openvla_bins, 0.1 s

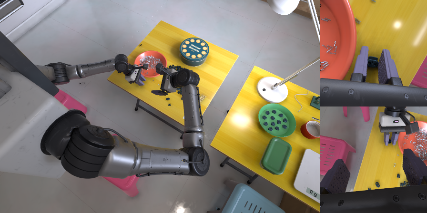R -10 -115 893, -72 0 69, 21 -95 21, 94. L -110 -147 1111, 54 47 69, -25 88 -40, 20. Base. Camera 1525, -2 -42 -91

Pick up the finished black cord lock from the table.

128 128 128 128 128 128 255 128 127 125 128 128 128 0 128 128 128
